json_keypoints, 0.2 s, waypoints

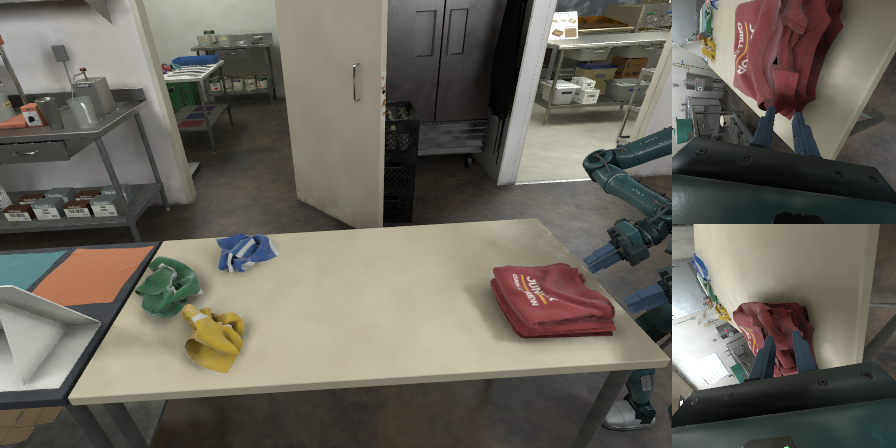R 442 -70 878, 80 2 -60, -60 2 -80, 25. L 442 78 878, 79 -14 -59, -60 -4 -80, 25. Base. Camera 1127 669 1524, -2 -85 -53, -100 6 -5
{"right": {"points": [346.1, -71.6, 950.2, 455.5, -70.0, 896.1, 428.7, -69.1, 860.3]}, "left": {"points": [347.1, 94.0, 949.5, 428.6, 76.6, 860.3, 455.7, 78.4, 896.0]}, "base": [0.0, 0.0, 0.000]}

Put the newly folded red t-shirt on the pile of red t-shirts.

{"right": {"points": [342.2, -71.7, 967.0, 445.9, -70.1, 902.6, 415.8, -69.1, 869.6]}, "left": {"points": [344.2, 95.9, 967.2, 416.5, 77.8, 870.6, 447.0, 79.4, 903.5]}, "base": [0.0, -0.1, 0.000]}
